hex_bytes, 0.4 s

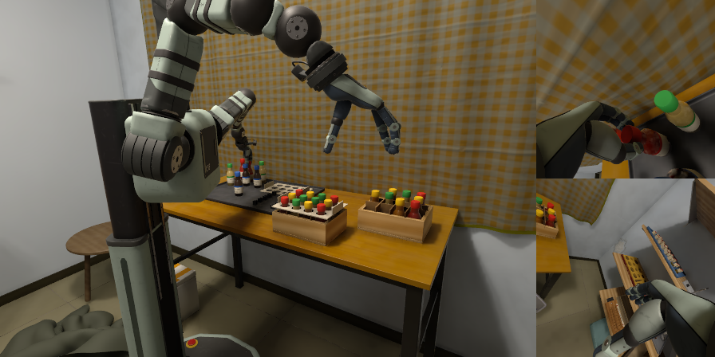R 144 93 507, 0 100 0, 99 0 -10, 81, tips 13 -10 103, 18 89 104, 3 90 105, -11 90 102. L -121 362 1646, 1 100 0, -23 0 -97, 23, tips 13 -21 105, 20 -57 106, 6 -56 106, -8 -34 55. Base. Camera 472, -1 27 96, 100 4 0

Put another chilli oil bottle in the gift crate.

800800800800800800000800800800800800800800800800800800800800800800800800800ED580D77B7CE7F781A7E780183B7E78008007E1800800800
